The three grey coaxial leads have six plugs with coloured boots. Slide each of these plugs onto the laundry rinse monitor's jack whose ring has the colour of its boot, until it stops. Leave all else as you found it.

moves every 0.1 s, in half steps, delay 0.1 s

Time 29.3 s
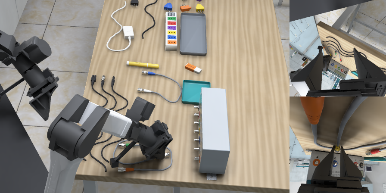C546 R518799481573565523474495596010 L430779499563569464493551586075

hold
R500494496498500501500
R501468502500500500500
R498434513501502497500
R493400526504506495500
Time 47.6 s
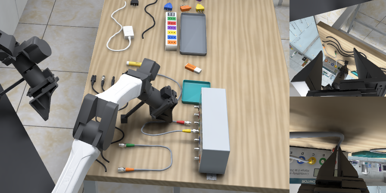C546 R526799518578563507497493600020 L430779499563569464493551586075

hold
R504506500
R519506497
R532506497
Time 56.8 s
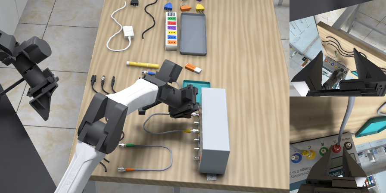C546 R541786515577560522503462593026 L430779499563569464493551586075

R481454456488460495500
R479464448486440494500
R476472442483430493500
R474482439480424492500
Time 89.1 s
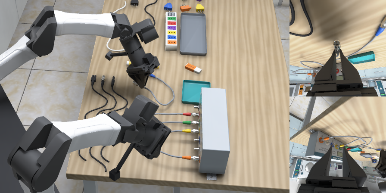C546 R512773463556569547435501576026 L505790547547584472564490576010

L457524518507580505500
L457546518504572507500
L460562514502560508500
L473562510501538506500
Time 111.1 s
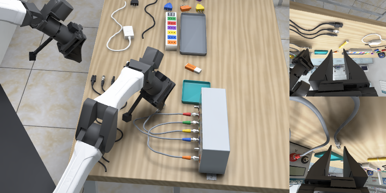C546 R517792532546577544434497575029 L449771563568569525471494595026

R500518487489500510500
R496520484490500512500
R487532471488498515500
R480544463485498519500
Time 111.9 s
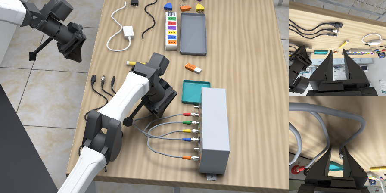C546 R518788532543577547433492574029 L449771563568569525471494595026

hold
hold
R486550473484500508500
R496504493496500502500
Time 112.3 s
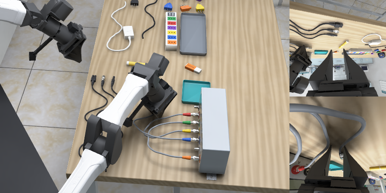C546 R519784534545575549433491574029 L449771563568569525471494595026

R500504496498500501500
R497516495496498500500
R494532489493498499500
R491544487493498499500
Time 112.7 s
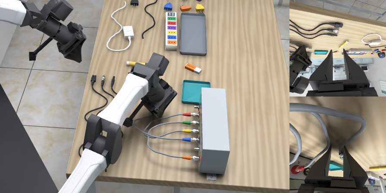C546 R518786533544576548432494573029 L449771563568569525471494595026

R494528494502498495500
R495520496505498493500
R493518495503498494500
R495514496503498494500
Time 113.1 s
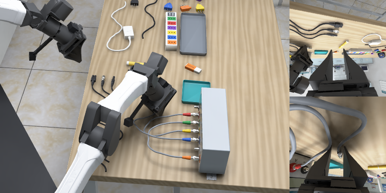C546 R516791530545575548431495572029 L449771563568569525471494595026

R497508499
hold
hold
hold
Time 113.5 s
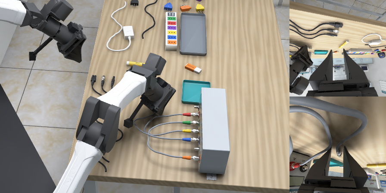C546 R515794529545576547431496572029 L449771563568569525471494595026

R510484515505500493500
R515480524509500491500
R520474530511500490500
R521472532511500490500
R516476530510500488500
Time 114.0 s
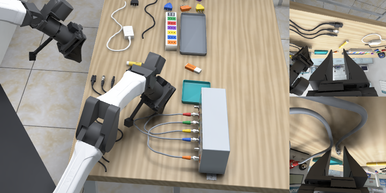C546 R516795531545576547431497572029 L449771563568569525471494595026

hold
hold
hold
R506498494
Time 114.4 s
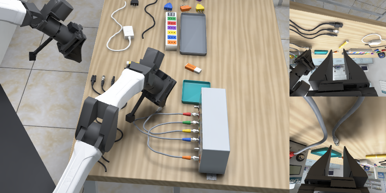C546 R517793534548572549431497572029 L449771563568569525471494595026

R504502491499498498500
R503506494499498498500
R504508495499498498500
R505506497
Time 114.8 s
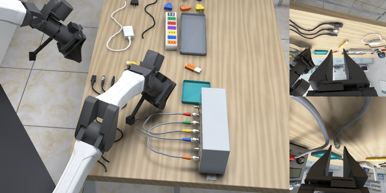C546 R517797532548574548430499571029 L449771563568569525471494595026

R506502499
hold
hold
hold
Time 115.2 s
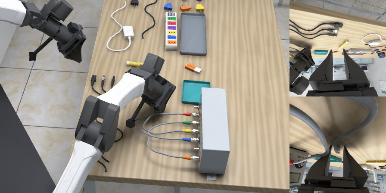C546 R518799532548573548430499571029 L449771563568569525471494595026

R504490498502500499471
hold
hold
hold
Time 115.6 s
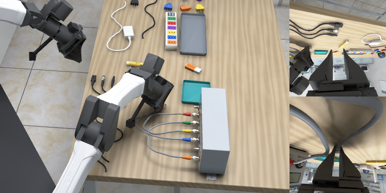C546 R517799532548573548430499571010 L449771563568569525471494595026

R504478500
R503456501
R503426494502506499500
R507392483505518497500
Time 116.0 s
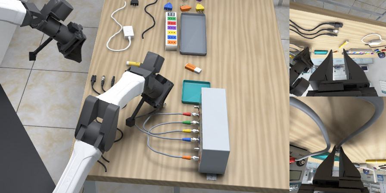C546 R517794532548574548430499572010 L449771563568569525471494595026

R512388458508534494500
R523408429511548492500
R531436404511556492500
R531454391513558491500
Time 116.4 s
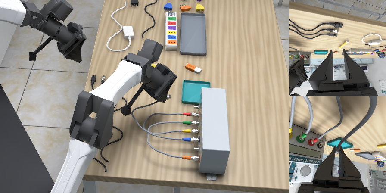C546 R520779519562570535453498588010 L449771563568569525471494595026

R534468380512560489500
R532482372511560487500
R528504372510558488500
R521532378506552490500
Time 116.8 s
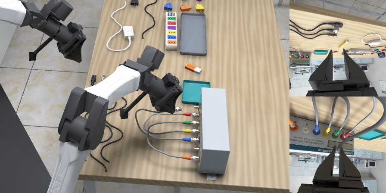C546 R526776496576564512489494599010 L449771563568569525471494595026

R520560401502542492500
R521584432500528496500
R525574462
R533542480499504498500
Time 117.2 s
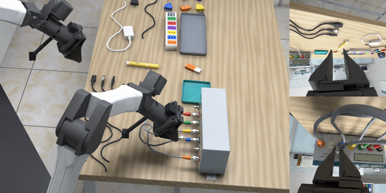C546 R530789483579562498508492599010 L449771563568569525471494595026

R529516487
R519508488
hold
hold
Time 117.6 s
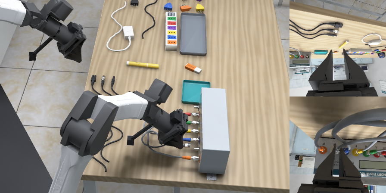C546 R533790482579561498509492599010 L449771563568569525471494595026

R504506495498500501500
hold
hold
R508508489
R513510486
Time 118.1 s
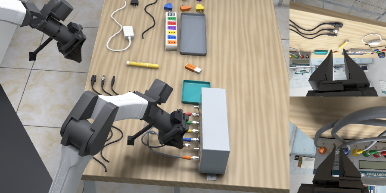C546 R534790482579561499508491599010 L449771563568569525471494595026

R517512484
R517510484
R515508485
R516506487496502500500
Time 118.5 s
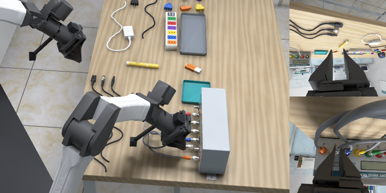C546 R536790481579561499508491599010 L449771563568569525471494595026

R523498488498504496500
R530490489500508491500
R533488489
hold
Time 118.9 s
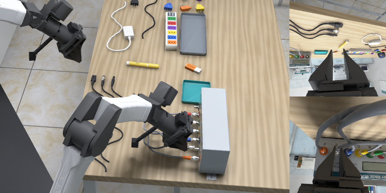C546 R537791481579562498508492599010 L449771563568569525471494595026

hold
R531490481500510491500
R532492474497510490500
R532496467495512491500
R534494462
R542486460495516487500
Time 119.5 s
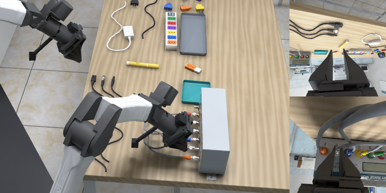C546 R537791480579562497509493599010 L449771563568569525471494595026

R551478459498518483500
R554476460
R552476461498518483500
hold
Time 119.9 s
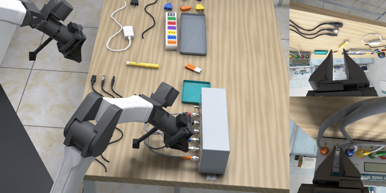C546 R538791479579561497509492599010 L449771563568569525471494595026

hold
R560464473504518482500
R578448477511522478500
R609420467515530465500
R644392451520542449500
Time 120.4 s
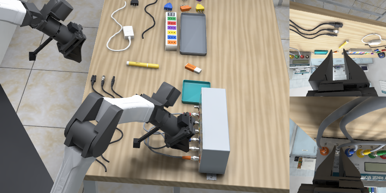C546 R539790479578562497510492599010 L449771563568569525471494595026

R676364434527554436500
R698338420532564424500
R692334419534564423500
R684338425535562425500
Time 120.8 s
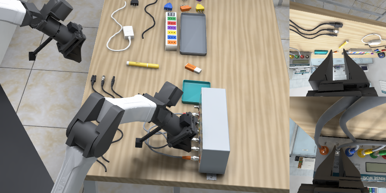C546 R542790478579561496511492599010 L449771563568569525471494595026

R658366444530550437500
R629398461523538449500
R593428476516526467500
R558458490510514481500
R520486496504504495500
R490510503499494507500
R493510499
R502504495499498503500
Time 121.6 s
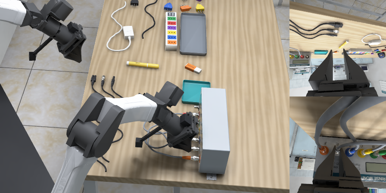C546 R540791480577563498509493599010 L449771563568569525471494595026

R503504494
R502506495499500503500
hold
hold
R502504495499500503516
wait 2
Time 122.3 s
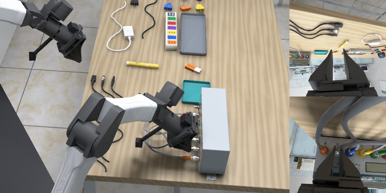C546 R540791480577563498509493599023 L449771563568569525471494595026

hold
R503488496500500500500
R500460500501500497500
R487428500501498497500
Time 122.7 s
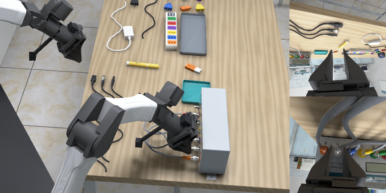C546 R539787480577563498508493599026 L449771563568569525471494595026

R469400496500492496500
R441400495499484498500
R415422493499476503500
R400448490496472509500
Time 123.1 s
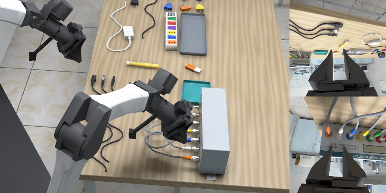C546 R530772479578563505500493600026 L449771563568569525470494595026

R397458484494470510500
R404458485496470509500
R414460487498474508500
R430466492498480505500
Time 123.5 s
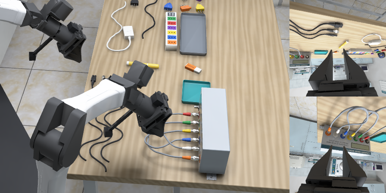C546 R512764477572568517481496598026 L449771563568569525470494595026

R450476495498484505500
R469486496
R485494497
hold
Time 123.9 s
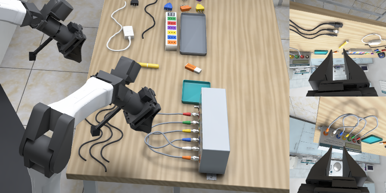C546 R505761476569569521475496597026 L449771563568569525470494595026

hold
R495500498500498500500
hold
hold
hold
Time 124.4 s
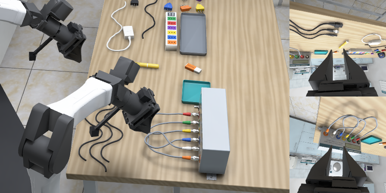C546 R505761476569570521475496597026 L449771563568569525471494595026

hold
hold
hold
hold
